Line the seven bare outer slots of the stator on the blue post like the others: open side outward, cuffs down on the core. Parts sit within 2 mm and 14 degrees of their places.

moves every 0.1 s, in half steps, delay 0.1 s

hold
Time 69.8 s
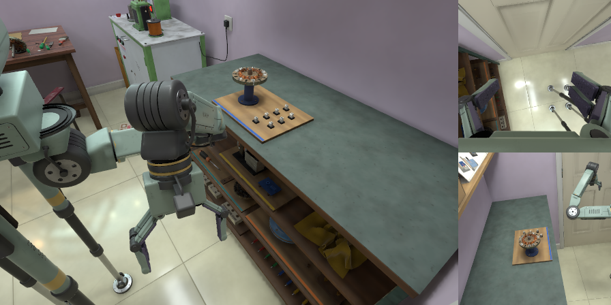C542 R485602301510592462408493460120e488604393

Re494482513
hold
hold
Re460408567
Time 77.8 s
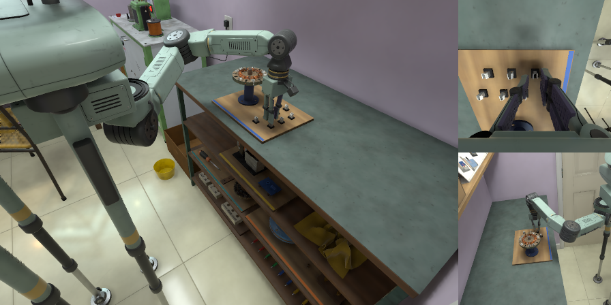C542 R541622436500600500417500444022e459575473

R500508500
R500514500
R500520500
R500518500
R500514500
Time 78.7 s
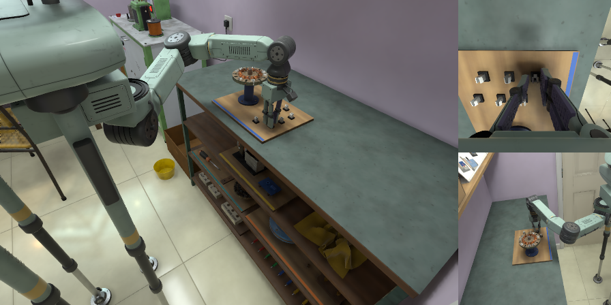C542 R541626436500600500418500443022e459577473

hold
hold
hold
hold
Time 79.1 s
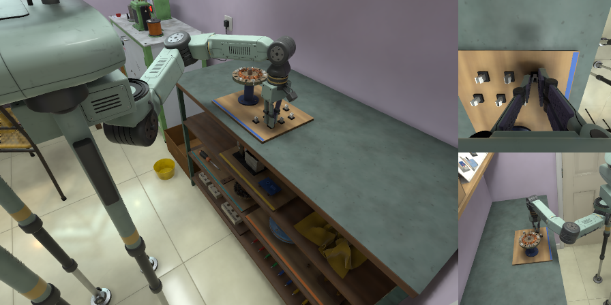C542 R541626436500600500418500443012e459577473

hold
R500486500500498500500
R498470500500496500500
R493448507500486500500
R488434516500476500500
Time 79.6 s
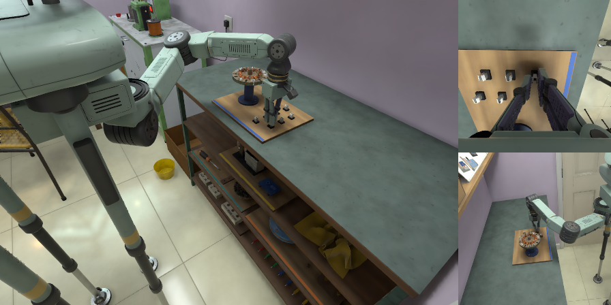C542 R541622436500600500419500442012e459574472

R478426530500464500500
R468428540500454500500
R463434548500448500500
R460442553500446502500
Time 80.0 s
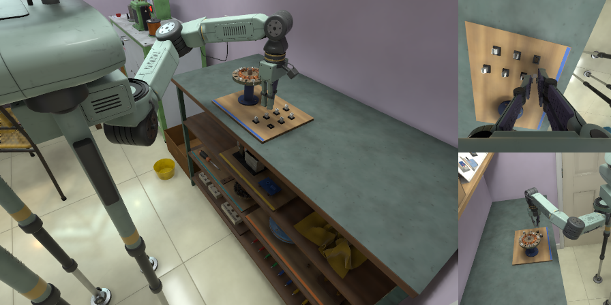C542 R535607443501600500439500421012e450565471

R458452555500446502500
R456456556500444500500
R455460558500444500500
R457464560500446500500
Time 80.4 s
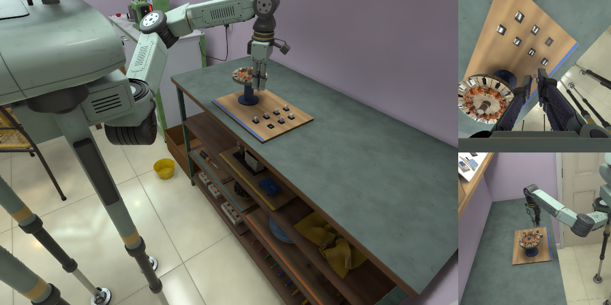C542 R526596455501600500475500403012e439559470

R453468562500446502500
R450472565500448502500
R448482567500452500500
R448492569500456500500
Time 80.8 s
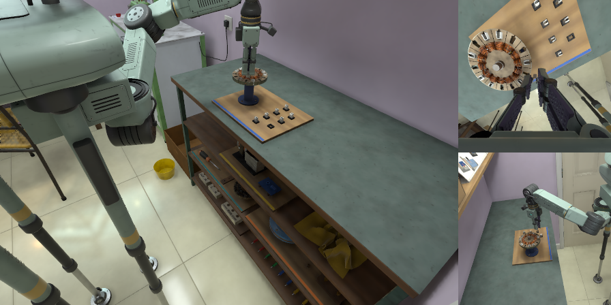C542 R516590469500600500514500401012e428556467

R460508553500466500500
R475522534502478502500
R490526514502488502500
R497520505
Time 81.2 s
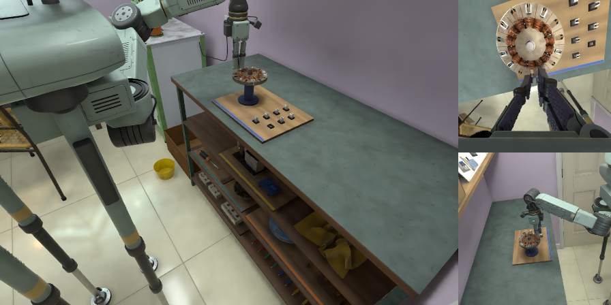C542 R509592478500600500535500406012e423556467

R498514500500498500500
R500508500
hold
hold
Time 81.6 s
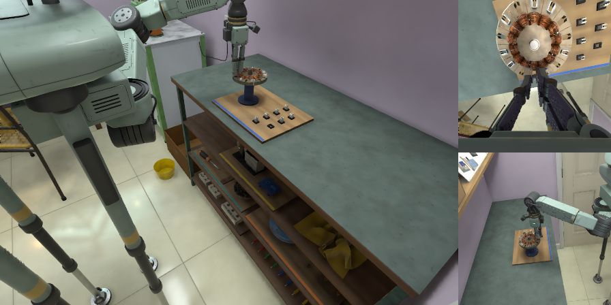C542 R509595479500600500537500407012e422557467

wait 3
R500502500
R498504502
R498508502
R500510502
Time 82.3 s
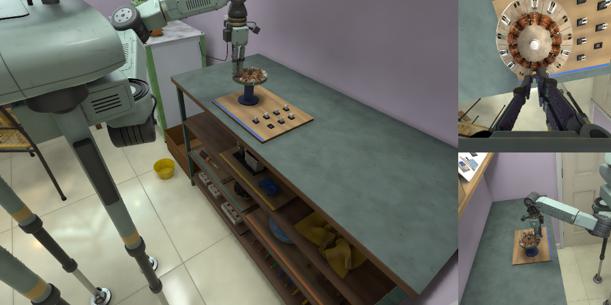C542 R509595479500600500537500407012e422558468

R500512500
R500512500
R500510500
R500506500
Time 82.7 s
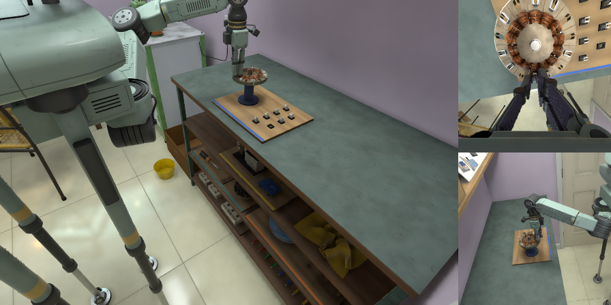C542 R509598479500600500537500407012e422559468

R500504500
hold
hold
R500500500500500500510
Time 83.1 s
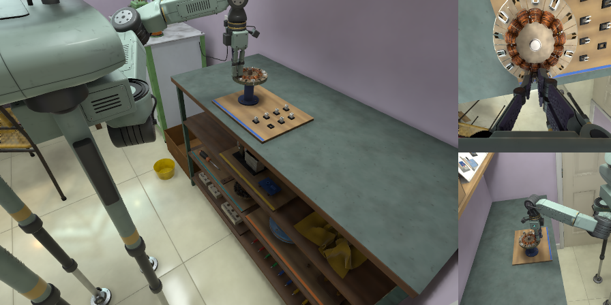C542 R509598479500600500537500407012e421559468

hold
hold
hold
hold
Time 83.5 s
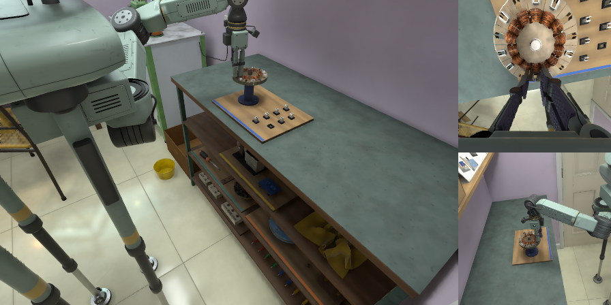C542 R508598479500600500537500407022e421559468

hold
R502490498
R506476497500502500500
R520466489500510500500
R539464480500518500500
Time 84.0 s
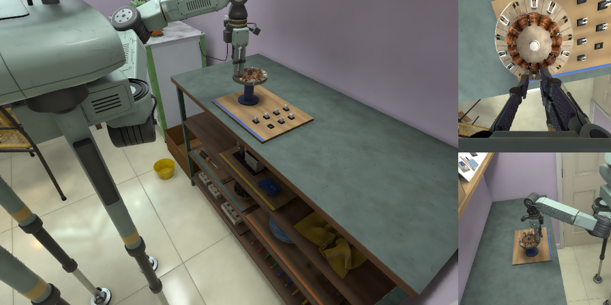C542 R510594478500600500534500406022e424557468

R564476468500530500500
R581488459500542500500
R586502456500550500500
R586510456500552500500
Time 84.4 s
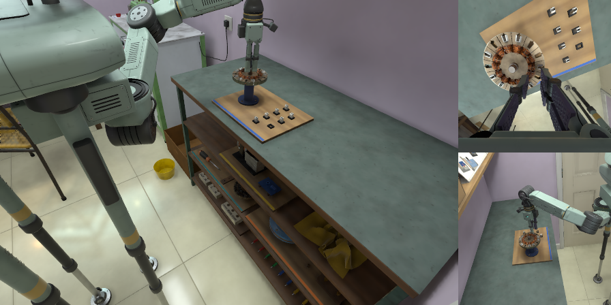C542 R526591470500600500507500400022e440557468

R582518458500554500500
R577522461502554498500
R573528462502554498500
R573532462500554498500
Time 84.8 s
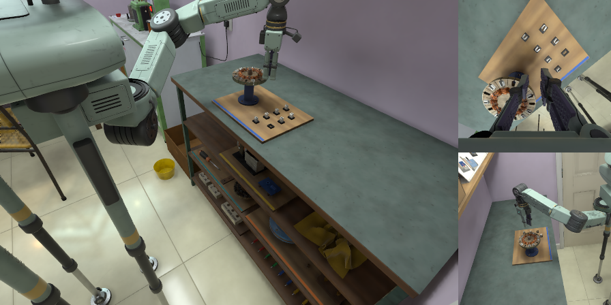C542 R543595461500600500467500406022e457561468

R573540464500554500500
R571550464500554500500
R562562468500552498500
R550572474500548498500
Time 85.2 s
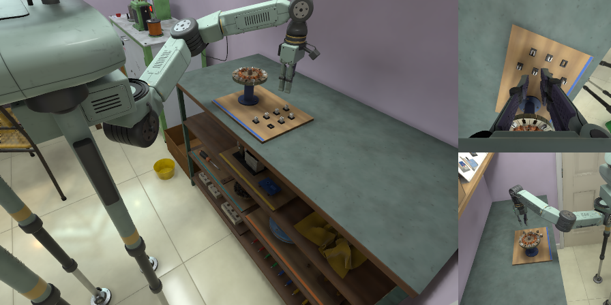C542 R557605454499600500433499425022e471567466

R536574482500538498500
R520570489500528498500
R508552497502518498500
R500532500502510500500
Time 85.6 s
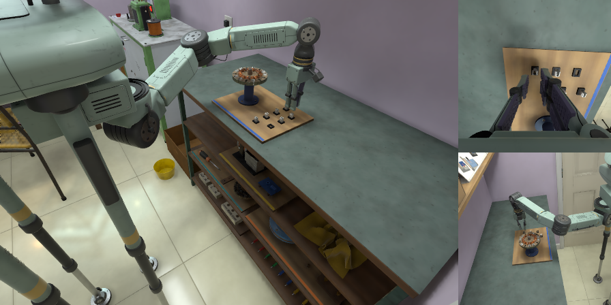C542 R562620451500600500419500442022e475575467

R500516500500504500500
R500508500
hold
hold
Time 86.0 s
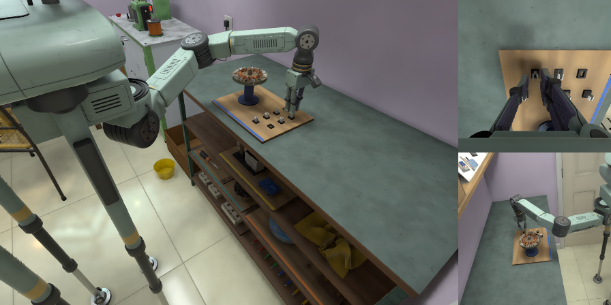C542 R562622451500600500417500444022e475576467

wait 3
R500506500
R500514498
R500518500
R500518500
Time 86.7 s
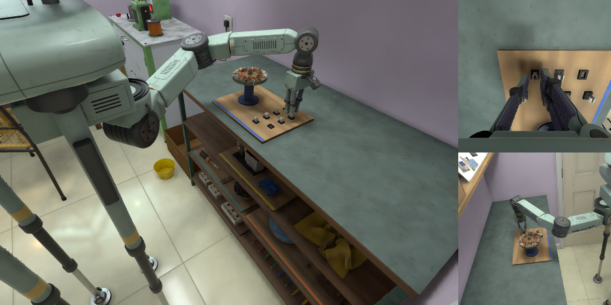C542 R562624451500600500418500443022e475577467

R500514500
R500508500
hold
R500502500500500500488
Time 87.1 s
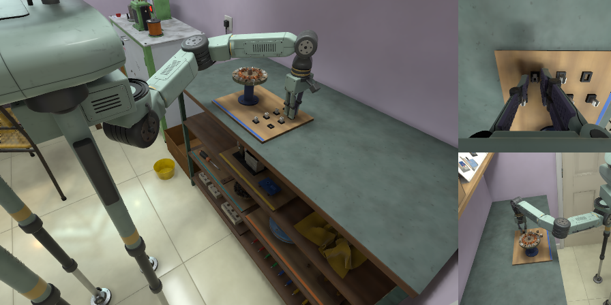C542 R562626451500600500418500443022e475578468

hold
hold
hold
hold
